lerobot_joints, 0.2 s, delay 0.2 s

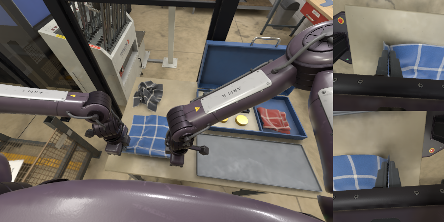R joints 102 5 -124 119 -55 -5 109, 299 -11 51, 1 0 -100, -100 1 -1, 2. L joints 96 59 -125 131 -65 -16 67, 311 222 50, 0 0 -100, 100 0 0, 3. Torso joints 767. Base. Head 7 56. Camera 126 11 646, 56 7 -83, 12 -99 0
{"right_j1.pos": 102.2, "right_j2.pos": 4.9, "right_j3.pos": -124.3, "right_j4.pos": 118.6, "right_j5.pos": -55.2, "right_j6.pos": -4.6, "right_j7.pos": 109.0, "right_grip.pos": 2, "left_j1.pos": 96.3, "left_j2.pos": 58.7, "left_j3.pos": -124.9, "left_j4.pos": 130.7, "left_j5.pos": -64.5, "left_j6.pos": -16.5, "left_j7.pos": 67.2, "left_grip.pos": 2, "t1.pos": 767.0, "forward.pos": 0.0, "left.pos": 0.0, "turn_left.pos": 0.0, "pan.pos": 6.9, "tilt.pos": 55.5}

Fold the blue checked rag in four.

{"right_j1.pos": 100.4, "right_j2.pos": 2.1, "right_j3.pos": -125.0, "right_j4.pos": 121.8, "right_j5.pos": -55.0, "right_j6.pos": -8.5, "right_j7.pos": 114.1, "right_grip.pos": 0, "left_j1.pos": 92.7, "left_j2.pos": 61.4, "left_j3.pos": -125.3, "left_j4.pos": 134.6, "left_j5.pos": -64.1, "left_j6.pos": -21.7, "left_j7.pos": 67.7, "left_grip.pos": 5, "t1.pos": 758.4, "forward.pos": 0.0, "left.pos": 0.1, "turn_left.pos": 0.0, "pan.pos": 6.9, "tilt.pos": 55.5}
